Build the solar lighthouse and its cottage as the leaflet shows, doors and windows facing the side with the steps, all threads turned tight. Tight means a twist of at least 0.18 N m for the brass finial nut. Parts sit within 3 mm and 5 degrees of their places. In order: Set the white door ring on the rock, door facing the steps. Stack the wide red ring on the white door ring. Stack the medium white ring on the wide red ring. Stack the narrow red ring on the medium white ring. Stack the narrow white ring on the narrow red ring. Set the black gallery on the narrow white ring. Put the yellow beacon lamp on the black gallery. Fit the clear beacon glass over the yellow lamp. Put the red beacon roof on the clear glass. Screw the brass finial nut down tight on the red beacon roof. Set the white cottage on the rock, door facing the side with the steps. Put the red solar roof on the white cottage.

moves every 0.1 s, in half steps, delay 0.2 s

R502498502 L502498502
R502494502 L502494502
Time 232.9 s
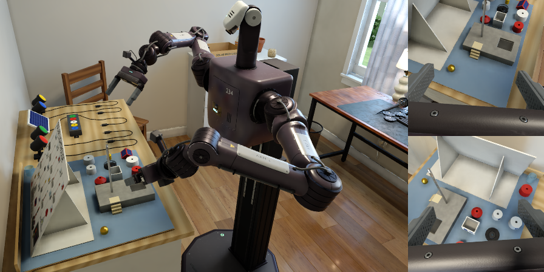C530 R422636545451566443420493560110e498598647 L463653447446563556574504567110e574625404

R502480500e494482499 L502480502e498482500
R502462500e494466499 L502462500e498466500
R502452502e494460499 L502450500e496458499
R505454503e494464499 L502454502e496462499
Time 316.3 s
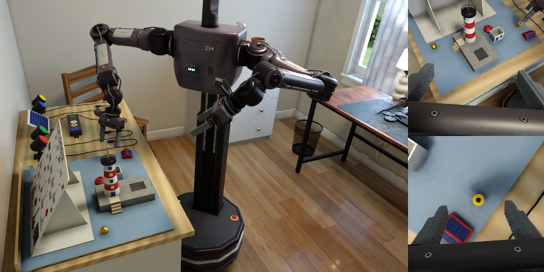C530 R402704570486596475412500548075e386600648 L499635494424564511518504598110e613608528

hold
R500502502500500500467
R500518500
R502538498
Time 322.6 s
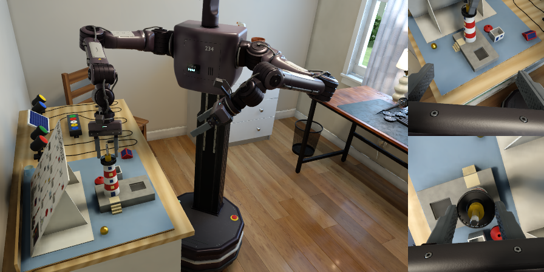C530 R422672497506596472402500481058e393589585 L499636494424563511518504598110e613607529

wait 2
R498474511500500500491
R493452522500502500500
R478460548500510500500
R462484574498518500500
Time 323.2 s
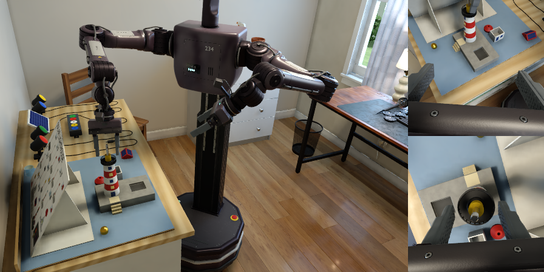C530 R421667499505596472402500482054e392587588 L499636493423563511518504598110e613607529

R448508586498522500500
R440526587498520498500
R437534582498518498500e476518585
R433536577498518500500
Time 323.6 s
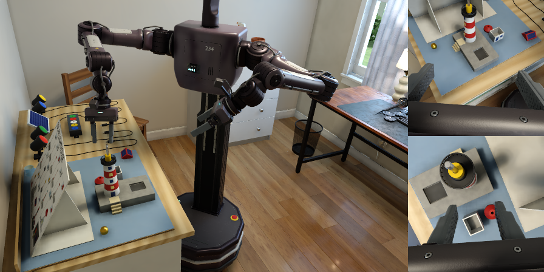C530 R411668516501595470400500496049e384589606 L499635494423563511518504598110e613608529

R428534572498520500500
R423534567498522500500
R417532560498524500500
R412528553498526500500
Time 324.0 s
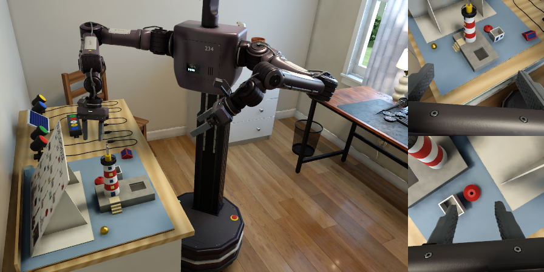C530 R395676532497595468401500511049e382594625 L499635494424563511518504598110e613608528

R408526546498526500500
R402526539498526500500
R401526533498526500500
R399524527497528503500
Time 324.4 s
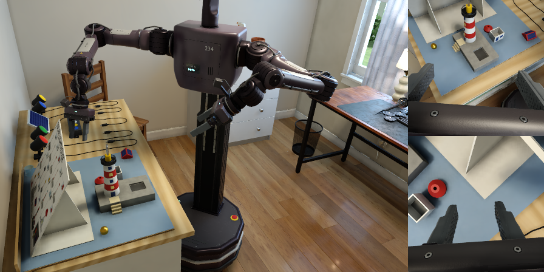C530 R374682542490594468405500530049e383597636 L499635494424564511518504598110e613608528

R398524519497528503500
R398524511497528503500e494498475
R401528496497530503500e491498451
R403530481497530503500e490502430
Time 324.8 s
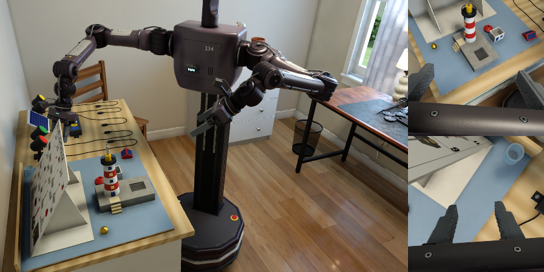C530 R351688547483594469413500550049e383598636 L499635494424564511518504598110e613607528

R414534464498532502500e499508412
R429536450498532502500e503516397
R452538453499526504500e507524406
R472534467497520505500e508522428
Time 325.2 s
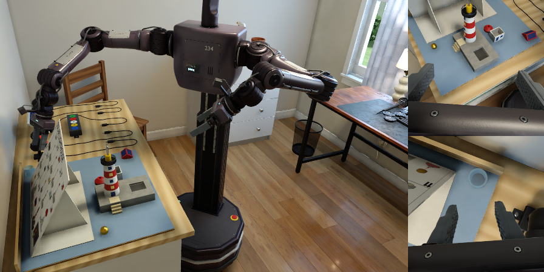C530 R332696540475593473428500569049e382599619 L499635494424564511518504598110e613607528

R488518484e508512461
R501502496498504500500e504506481
hold
hold
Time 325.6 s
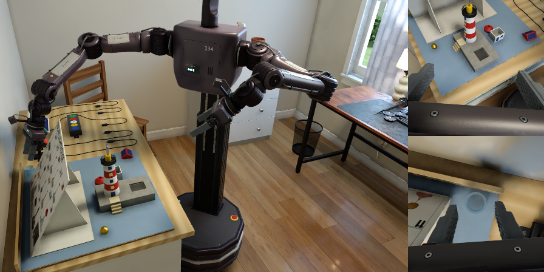C530 R327701535471592475434500575049e383602610 L499635494424564511518504598110e613607529

hold
hold
hold
R504496501
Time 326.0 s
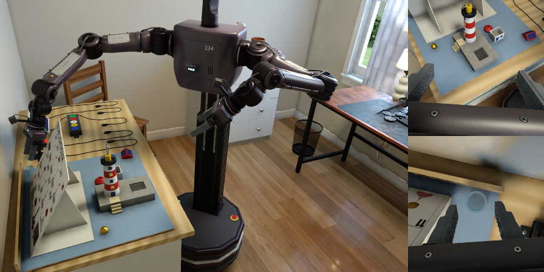C530 R327702535471592475434500576049e383602610 L499636494424564511518504598110e613607529

R504496501
hold
hold
R502518500
R500540498
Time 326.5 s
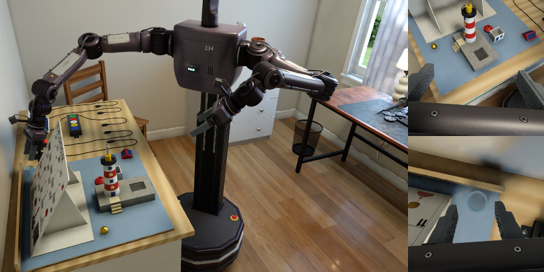C530 R328701535471592474434500576049e383602610 L499635494424564511518504598110e613607529

R495550497
R492550494
R495542495
R497528497
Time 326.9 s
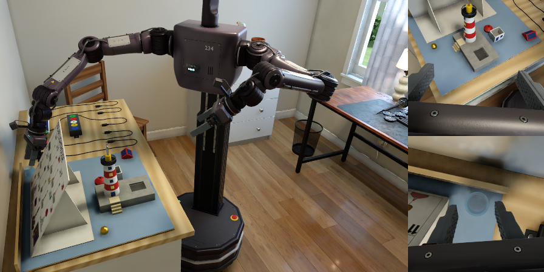C530 R327710534471592475434500576049e385608604 L499635494424564511518504598110e613607529

R500512498
hold
hold
hold
